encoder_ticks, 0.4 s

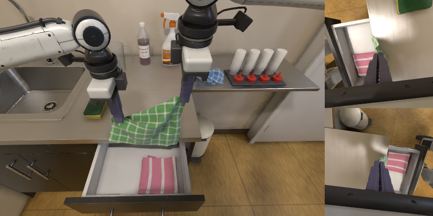R joints 114 22 -98 95 105 -87 -18, 465 -62 1092, 13 0 -99, -99 0 -13, 3. L joints 94 35 -87 100 94 -94 -24, 458 137 1010, 0 0 -100, 100 0 0, 3. Torso joints 401. Base. Head 0 46. Camera 150 0 1371, 70 0 -72, 0 -100 0
3347,2300,934,3132,3247,1053,1839,3,3117,2441,1056,3185,3116,974,1771,3,401,0,0,2048,2048,2570

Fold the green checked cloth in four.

3339,2294,903,3118,3180,1103,1830,3,3104,2414,1051,3111,3099,983,1724,3,401,0,0,2048,2049,2569
